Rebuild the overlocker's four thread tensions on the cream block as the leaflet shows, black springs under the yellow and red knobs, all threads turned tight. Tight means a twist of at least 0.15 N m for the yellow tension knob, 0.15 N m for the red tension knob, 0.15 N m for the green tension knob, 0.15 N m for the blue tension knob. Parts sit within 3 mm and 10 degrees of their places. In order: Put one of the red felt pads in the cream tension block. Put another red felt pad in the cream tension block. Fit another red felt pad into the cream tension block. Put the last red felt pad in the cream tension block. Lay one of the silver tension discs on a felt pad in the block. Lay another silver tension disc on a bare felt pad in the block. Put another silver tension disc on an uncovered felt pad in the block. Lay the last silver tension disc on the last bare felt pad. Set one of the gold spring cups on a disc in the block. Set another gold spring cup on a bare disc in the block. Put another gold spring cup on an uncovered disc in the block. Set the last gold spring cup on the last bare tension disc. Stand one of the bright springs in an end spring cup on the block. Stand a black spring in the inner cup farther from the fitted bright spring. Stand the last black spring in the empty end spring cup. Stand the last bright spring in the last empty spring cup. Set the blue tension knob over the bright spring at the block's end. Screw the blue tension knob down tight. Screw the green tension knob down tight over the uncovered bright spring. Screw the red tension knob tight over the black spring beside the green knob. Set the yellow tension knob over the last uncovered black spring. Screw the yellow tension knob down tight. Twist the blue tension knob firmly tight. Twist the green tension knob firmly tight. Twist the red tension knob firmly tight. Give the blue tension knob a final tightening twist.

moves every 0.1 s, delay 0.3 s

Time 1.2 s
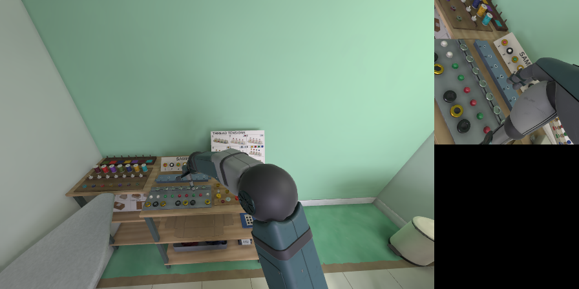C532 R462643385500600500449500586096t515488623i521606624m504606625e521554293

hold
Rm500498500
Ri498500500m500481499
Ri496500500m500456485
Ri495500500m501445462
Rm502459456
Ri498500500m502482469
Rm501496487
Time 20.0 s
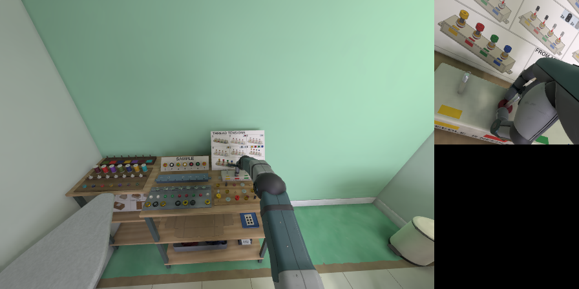C532 R532683444482598503520500598008t518530607i518562608m507545563e542596333

R500499500t500501499i500498499
R500498500t500499500i501501500
R500497500t499496500i500503500
R500497500t499494500i500506500
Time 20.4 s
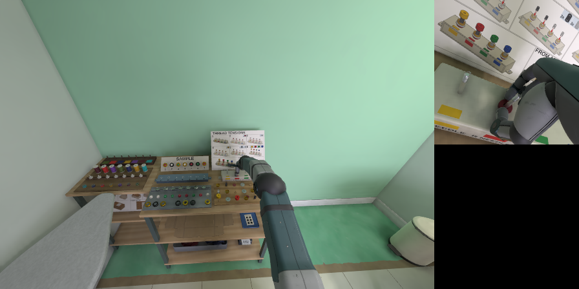C532 R532683444482598503520500598008t518530607i518562608m507545563e542596333

R501496500t499493500i499509500m500499505
R501493500m500499506
R500491500i499504499m500500506
R500490500m500500506
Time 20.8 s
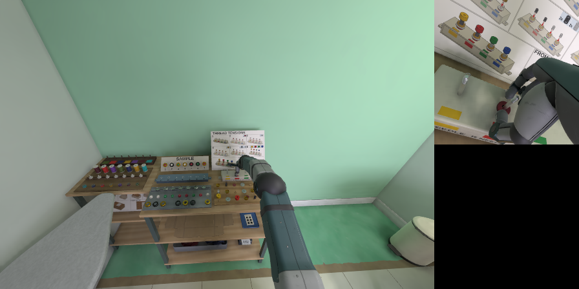C532 R532682444482598503520500598015t517526607i518566608m507545563e542595333

R500488500m500500506
R500488500
R500492499
hold
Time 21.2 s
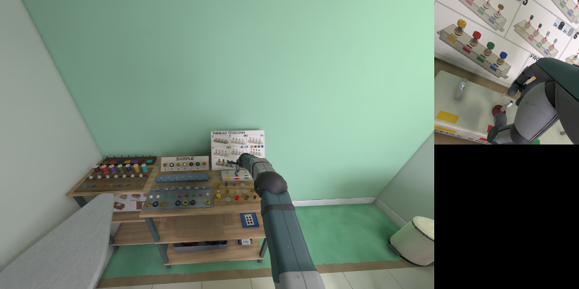C532 R532678444482598503520500598021t517522607i517572607m507544571e542593332

R500500500
hold
hold
Rt500498504i499503506
Rt501490513i498514515
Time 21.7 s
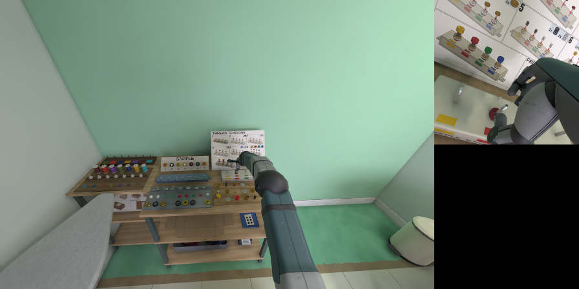C532 R532675444482598503520500598021t517522607i517572607m507544574e542591331

Rt502477516i498526516
Rt499470511i500528508
Rt499477504
Rt498489500
Rt498496499i500502500
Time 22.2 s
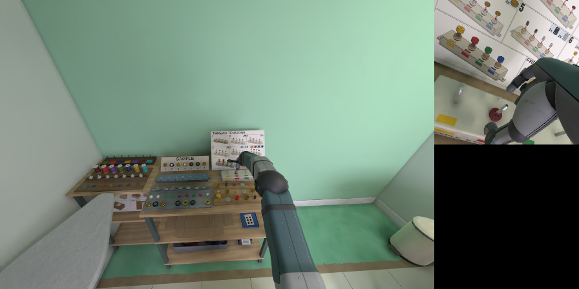C532 R532675444482598503520500598056t518500624i514598625m507544574e542591331

Ri500501500
hold
hold
R499491500499496497500t500510501i500495501
